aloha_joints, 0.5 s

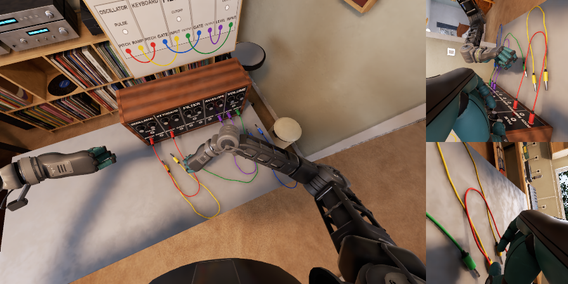R joints 38 28 -61 112 -101 63 88, 382 75 921, 37 47 -80, -79 62 -1, 10, tips 17 29 107, 18 64 108, 6 44 74, -10 40 66. L joints 85 112 -89 136 128 -45 -107, 382 329 1078, 65 -10 -75, 14 99 -1, 14, tips 17 -27 107, 17 -67 108, 6 -43 75, -10 -40 66. Torso joints 457. Base. Head -5 68. Camera 217 -5 1515, 37 -3 -93, -8 -100 0
[1.477, 1.961, -1.550, 2.367, 2.232, -0.781, -1.867, 0.14, 0.017, -0.027, 0.107, 0.017, -0.067, 0.108, 0.006, -0.043, 0.075, -0.010, -0.040, 0.066, 0.672, 0.497, -1.066, 1.948, -1.761, 1.107, 1.530, 0.10, 0.017, 0.029, 0.107, 0.018, 0.064, 0.108, 0.006, 0.044, 0.074, -0.010, 0.040, 0.066, 0.457, 0.000, 0.000, 0.000, -0.082, 1.188]

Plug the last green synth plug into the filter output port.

[1.477, 1.961, -1.549, 2.367, 2.232, -0.782, -1.867, 0.14, 0.017, -0.026, 0.107, 0.018, -0.067, 0.108, 0.006, -0.043, 0.074, -0.010, -0.040, 0.066, 0.615, 0.535, -1.076, 1.954, -1.789, 1.056, 1.514, 0.05, 0.017, 0.032, 0.105, 0.018, 0.058, 0.107, 0.006, 0.044, 0.074, -0.010, 0.040, 0.066, 0.457, 0.000, 0.000, 0.000, -0.082, 1.188]
